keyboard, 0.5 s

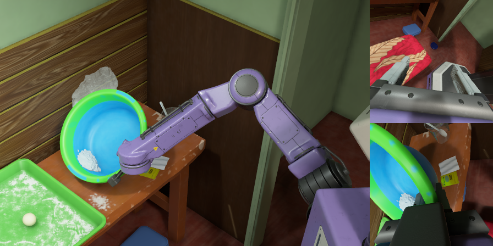R -94 1093 1180, -4 65 76, 88 39 -28, 22. L 11 1109 585, 15 57 80, 96 -27 1, 94. Camera 1713, 3 63 77, 100 -4 0

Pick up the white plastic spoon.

R> a15 f39 s3 k26 q3 j14 x22
